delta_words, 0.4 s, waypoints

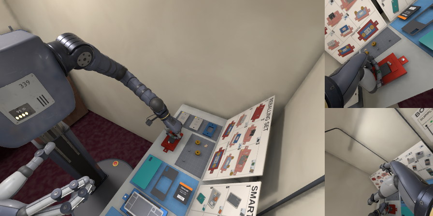R -199 269 131, 59 0 81, 80 9 -59, 96, tips 15 -12 123, 21 106 124, 4 106 125, -13 107 122, -28 104 102. L 23 728 498, 0 100 0, -85 0 53, 4, tips 18 -33 106, 19 -59 108, 7 -45 64, -10 -43 57, -22 -41 52. Camera 739, -4 70 71, 100 5 0

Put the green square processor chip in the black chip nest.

R right 0 L right 0 open 1t500502500i500500500m500500500r500501500l500500501
